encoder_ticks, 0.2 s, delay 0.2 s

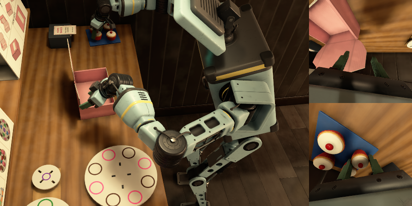R joints 98 55 -74 70 70 -80 44, 617 -489 945, 24 -13 -96, 48 88 0, 48. L joints 115 38 -86 103 63 -63 48, 617 113 1077, 63 -27 -73, 39 92 0, 66. Torso joints 448. Base. Camera 479 1030 2092, -10 -66 -74, -100 6 7
3160,2670,1211,2843,2844,1135,2544,48,3353,2483,1066,3222,2761,1327,2597,66,448,0,0,2048

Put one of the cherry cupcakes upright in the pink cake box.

3232,2660,1230,2882,2853,1036,2567,47,3353,2483,1066,3222,2762,1327,2597,66,447,0,0,2048
